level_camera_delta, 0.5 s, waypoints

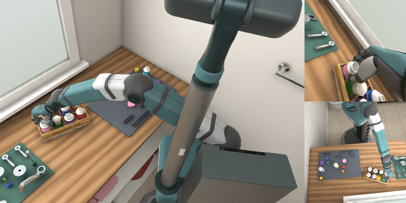R -394 930 642, -1 100 -1, -95 0 31, 38, tips 15 17 124, 24 70 125, 7 70 125. Base. Camera 1013, 8 75 66, 99 -11 0

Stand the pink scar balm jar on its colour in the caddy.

R500517501500500500485t501510499i499494499m500495499 B500500500
